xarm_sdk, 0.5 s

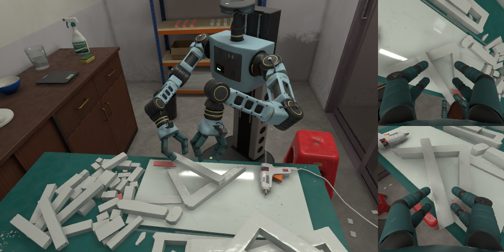R 579 206 55, 5 76 -65, 100 -6 0, 38, tips 19 -27 131, 19 28 131, -19 28 131, -19 -28 132. L 563 373 160, 33 15 -93, 90 -33 27, 47, tips 19 32 131, 19 -31 131, -19 -31 131, -19 31 131. Camera 930 832 734, -44 -67 -60, -80 60 -8
right.set_servo_cartesian([579.3, 205.6, 55.2, -180.0, -49.6, 86.5])
right.set_gripper_position(293)
right.move_thumb(18.6, -27.0, 131.2)
right.move_index(18.6, 27.7, 131.5)
right.move_middle(-18.6, 27.7, 131.5)
right.move_ring(-18.6, -27.8, 131.5)
left.set_servo_cartesian([563.2, 373.4, 159.7, 163.9, -14.4, 73.9])
left.set_gripper_position(359)
left.move_thumb(18.6, 32.1, 130.7)
left.move_index(18.6, -31.2, 130.7)
left.move_middle(-18.6, -31.2, 130.7)
left.move_ring(-18.6, 31.2, 130.7)

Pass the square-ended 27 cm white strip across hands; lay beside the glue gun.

right.set_servo_cartesian([579.6, 206.7, 43.3, -180.2, -49.7, 86.4])
right.set_gripper_position(67)
right.move_thumb(18.6, -14.3, 128.5)
right.move_index(18.6, 8.8, 126.8)
right.move_middle(-18.6, 9.0, 127.0)
right.move_ring(-18.6, -9.3, 127.1)
left.set_servo_cartesian([556.8, 372.0, 159.7, 171.2, -22.8, 84.1])
left.set_gripper_position(364)
left.move_thumb(18.6, 32.4, 130.8)
left.move_index(18.6, -31.6, 130.8)
left.move_middle(-18.6, -31.6, 130.8)
left.move_ring(-18.6, 31.6, 130.8)
